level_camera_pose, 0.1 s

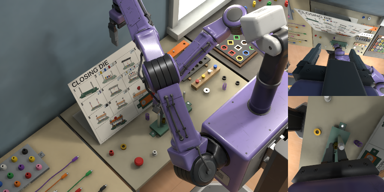R 48 1447 921, -5 98 -17, -96 0 28, 15. L -87 1059 1025, 0 100 0, 72 0 69, 94. Base. Camera 1496, -2 81 58, 100 2 0
R512862480495598483404500528015 L478765506500600500572500569094 B500500500

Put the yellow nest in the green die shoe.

R512863480495598483404500528000
